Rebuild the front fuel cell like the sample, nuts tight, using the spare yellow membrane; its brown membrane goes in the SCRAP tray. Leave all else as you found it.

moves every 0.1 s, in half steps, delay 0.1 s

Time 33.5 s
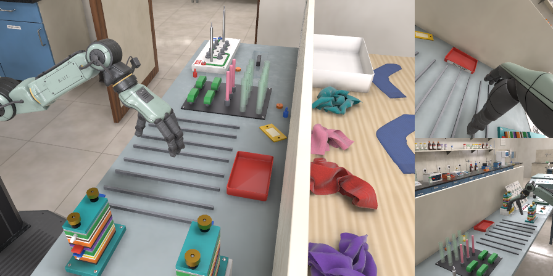C536 R464643443500600500588500453115t519487648i527625649m505626650r484626645e357620459

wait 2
Ri501500500m501500500r500488501
Ri502500500m502500500r500451492
Ri503500500m502500500r502431465
Rm502500500r503443438
Rr504475447
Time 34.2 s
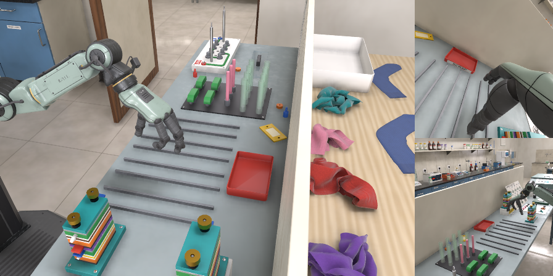C536 R464643443500600500588500453115t519487648i530625649m507626650r484561622e357620459

hold
Rr500500492
hold
R516482497
R545456493
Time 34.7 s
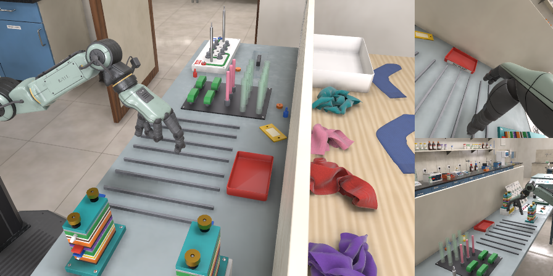C536 R465643443500600500588500453115t519487647i530625649m508626650r487548580e357620459

R545456491
R522478496
hold
hold
hold
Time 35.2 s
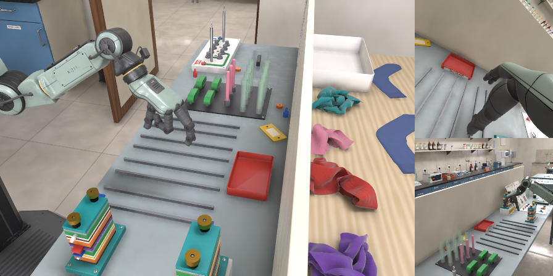C536 R472636441500600500588500453115t519487647i530625649m508626650r487548580e365614458

hold
hold
R500502500
hold
R500500500
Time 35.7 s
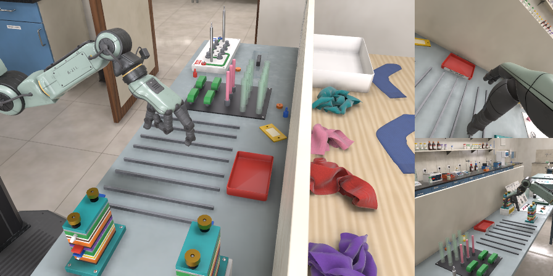C536 R472636441500600500588500453115t519487647i530625649m508626650r487548580e365615458

hold
hold
B499500501
B495500507
B487500517
B479499528
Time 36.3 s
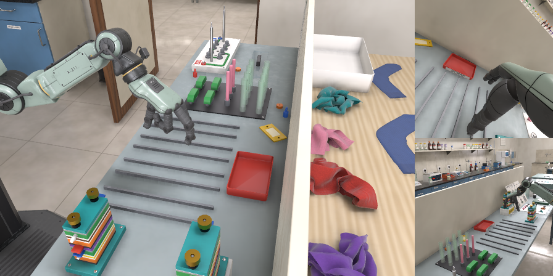C536 R471636444500600500589500454115t519487647i530625649m508626650r487548580e364615459

R496496506 B471499538
B464499546
R498498504 B459498553
B456498559
B454497560
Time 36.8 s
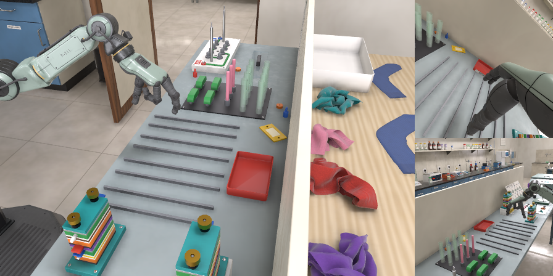C536 R456636484500600500595500470115t519487647i530625649m508626650r487548580e350615478

B453497561
B454497559
B457498555
B461498550
B466498543
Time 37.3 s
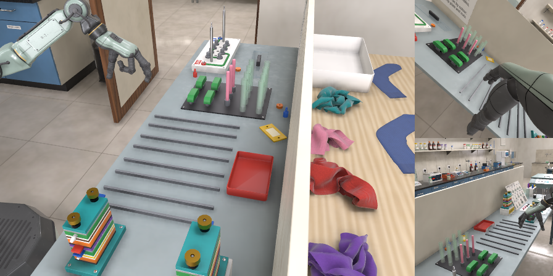C536 R426636530500600500600500492115t519487647i530625649m508626650r487548580e324615501

R502502498 B473499534
B482499523
R504502496 B490499513
R506502494 B498500505
B506500502
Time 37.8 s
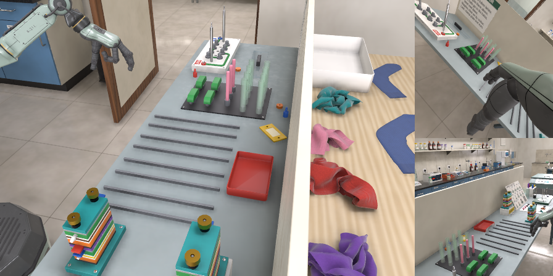C536 R409636548500600500600500502115t519487647i530625649m508626650r487548580e308615510

B513500504
B520500507
B526500510
B532500512
B538500514
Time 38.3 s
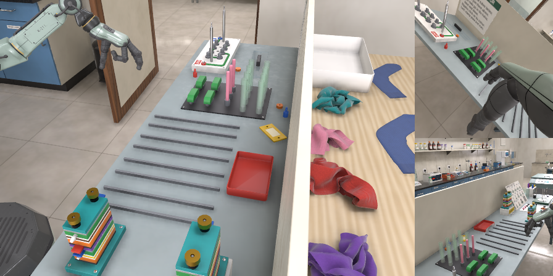C536 R418636551500600500600500503115t519487647i530625649m508626650r487548580e316615511

B544500515
B549501516
B553501517
B556501516
B559501517
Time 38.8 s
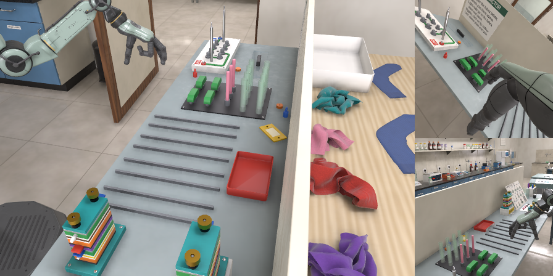C536 R438636561500600500600500509115t519487647i530625649m508626650r487548580e340615517

B561501518
B563501518
B563501518
B563501519
B562501518
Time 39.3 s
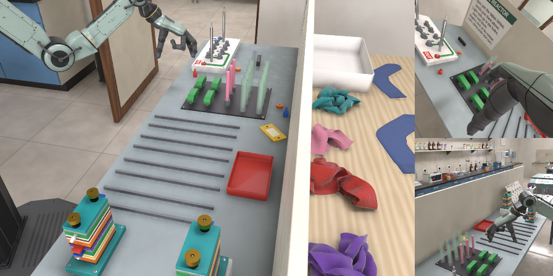C536 R469636578500600500599500516115t519487647i530625649m508626650r487548580e371615525

B561501518
B559501517
B556501516
B552501515
B547501513
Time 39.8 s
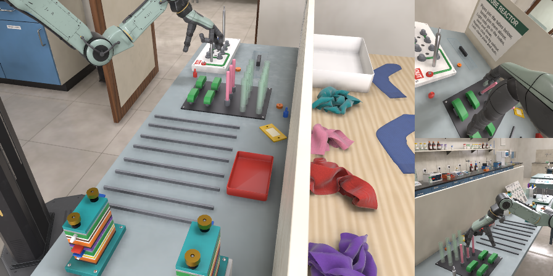C536 R495636595500600500597500523115t519487647i530625649m508626650r487548580e401615536

B542501511
B536500510
B531500508
B525500508
B518500506
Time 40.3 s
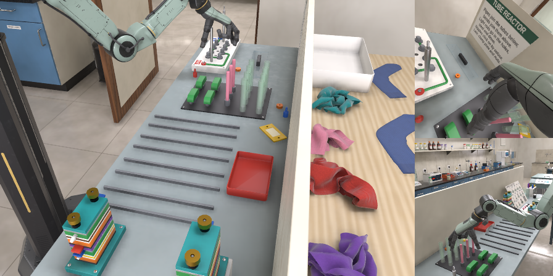C536 R511636606500600500596500526115t519487647i530625649m508626650r487548580e421615544

B511500503
hold
hold
hold
hold
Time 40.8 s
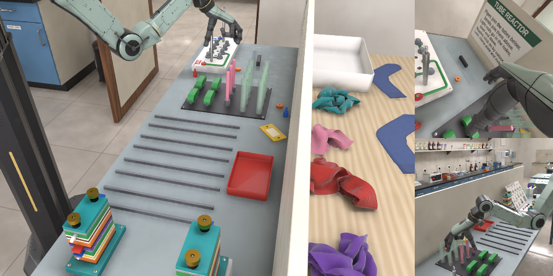C536 R514636609500600500596500527115t519487647i530625649m508626650r487548580e426615547

hold
R523500460500508500500t500502501i500496501m500498500
R544496417500516500500t500505501i500492501m500495500
R551494399500518500500t500508501i500490500m500492500
R551496399500520500500t500510501i500490500m500490500
